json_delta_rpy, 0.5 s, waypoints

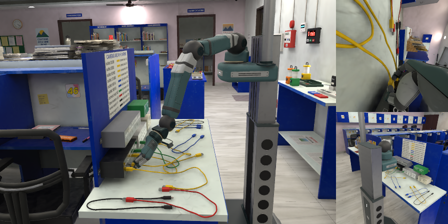R 558 485 41, 73 0 -68, -1 100 -2, 4, tips 17 33 107, 19 58 108, 6 45 62. Base. Camera 329 1563 546, 7 -97 -24, -100 -6 -3

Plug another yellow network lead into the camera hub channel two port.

{"arm": {"position": {"x": 7.6, "y": -1.6, "z": 0.1}, "rotation": {"roll": -0.1, "pitch": 0.0, "yaw": -0.1}, "grip": 0.00, "thumb": {"thumb_x": 1.6, "thumb_y": 12.0, "thumb_z": -6.2}, "index": {"index_x": 2.1, "index_y": -12.0, "index_z": -7.1}, "middle": {"middle_x": 0.0, "middle_y": 0.0, "middle_z": -0.1}}}
